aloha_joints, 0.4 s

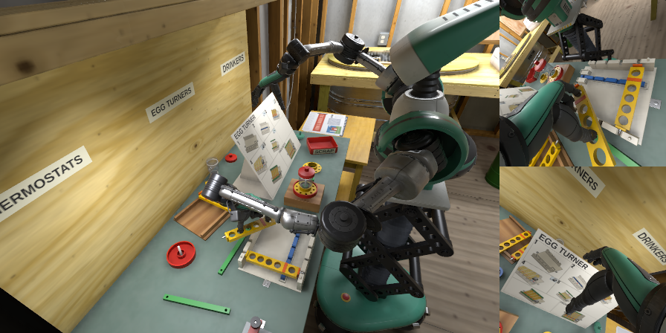R joints 121 22 -92 91 -100 84 -110, 525 8 348, 0 0 -100, 100 0 0, 96, tips 15 -12 123, 21 106 124, 4 106 125, -13 107 122, -28 104 102. L joints 62 60 -50 72 103 -114 -118, 435 391 109, 1 1 -100, 66 75 2, 52, tips 15 -2 124, 15 -93 126, 6 -44 65, -10 -42 57, -22 -41 52. Torso joints 283. Base. Camera 192 877 754, 36 -72 -60, -91 -40 -7
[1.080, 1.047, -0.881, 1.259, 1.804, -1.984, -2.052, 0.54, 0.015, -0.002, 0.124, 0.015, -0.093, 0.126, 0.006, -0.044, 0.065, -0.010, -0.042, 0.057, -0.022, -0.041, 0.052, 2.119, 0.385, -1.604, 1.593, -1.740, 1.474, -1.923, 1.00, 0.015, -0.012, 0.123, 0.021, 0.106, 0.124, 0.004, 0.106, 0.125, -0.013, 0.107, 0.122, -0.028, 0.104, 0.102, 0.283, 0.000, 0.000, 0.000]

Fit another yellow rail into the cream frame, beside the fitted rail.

[1.365, 1.235, -1.377, 1.556, 1.846, -2.011, -2.478, 0.38, 0.015, -0.009, 0.125, 0.016, -0.086, 0.126, 0.006, -0.044, 0.065, -0.011, -0.042, 0.057, -0.021, -0.040, 0.053, 2.120, 0.385, -1.604, 1.594, -1.741, 1.474, -1.922, 1.00, 0.015, -0.012, 0.123, 0.021, 0.106, 0.124, 0.004, 0.106, 0.125, -0.013, 0.107, 0.122, -0.028, 0.104, 0.102, 0.283, 0.000, 0.000, 0.000]
